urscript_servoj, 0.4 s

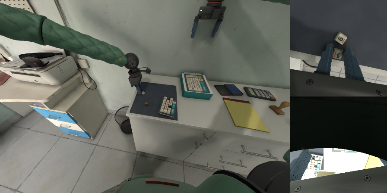R joints 131 57 -114 98 -68 98 -142, 741 -406 326, 0 0 -100, 0 -100 0, 110. L joints 116 26 -122 115 -69 53 149, 648 -30 25, -6 -19 -98, -96 27 1, 22. Torso joints 463. Camera 143 -12 465, 71 -8 -70, -11 -99 0
servoj([2.2912, 0.9996, -1.9874, 1.7134, -1.1796, 1.7169, -2.4788]) # right
rq_move(0) # right
servoj([2.0221, 0.4456, -2.1303, 2.0001, -1.2003, 0.9184, 2.6082]) # left
rq_move(205) # left
set_torso([0.463])

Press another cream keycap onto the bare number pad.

servoj([2.0256, 0.4453, -2.1335, 2.0056, -1.2097, 0.9128, 2.6157]) # left
rq_move(230) # left
